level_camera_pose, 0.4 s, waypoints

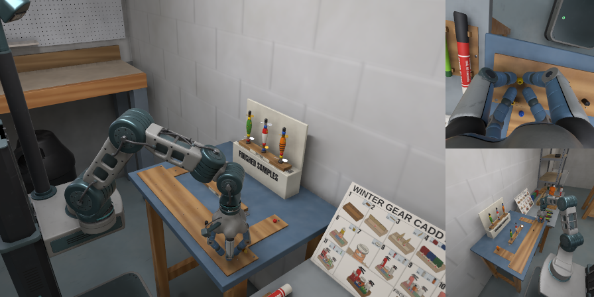R 26 749 740, -1 100 0, -3 0 100, 22, tips 0 -21 158, 21 0 158, 0 21 157, -21 0 158. Base. Camera 784, 0 47 88, 100 -1 0
R506687435499600500497500600022t500500500i500500500m500500500r500500500 B500500500

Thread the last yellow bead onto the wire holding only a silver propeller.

R506690435500600500496500600012t500506500i494500500m500496500r505500500
